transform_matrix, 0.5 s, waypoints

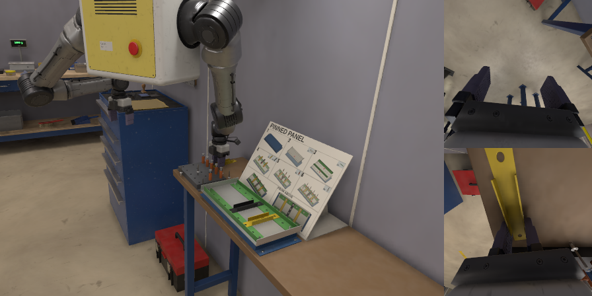R 491 23 13, 0 0 -100, -33 -94 0, 26. L 265 411 210, 0 0 -100, 0 -100 0, 94. Base. Camera -724 -710 625, 81 48 -35, 52 -85 3
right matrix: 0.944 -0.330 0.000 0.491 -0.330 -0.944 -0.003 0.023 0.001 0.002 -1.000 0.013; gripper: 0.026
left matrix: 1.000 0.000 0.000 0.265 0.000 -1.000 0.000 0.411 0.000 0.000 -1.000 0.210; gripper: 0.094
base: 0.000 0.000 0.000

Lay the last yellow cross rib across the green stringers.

right matrix: 0.944 -0.330 0.001 0.489 -0.330 -0.944 -0.003 0.022 0.002 0.003 -1.000 0.037; gripper: 0.015
left matrix: 1.000 0.000 0.000 0.264 0.000 -1.000 0.000 0.411 0.000 0.000 -1.000 0.211
